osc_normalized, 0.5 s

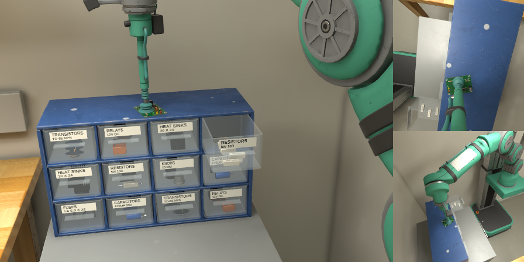R 302 -637 258, 0 0 -100, 32 -95 0, 0. Camera 321 256 581, -13 -92 -38, -99 15 -2

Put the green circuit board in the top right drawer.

[-0.157, 0.099, 0.185, -0.004, 0.004, -0.078, 1.00]
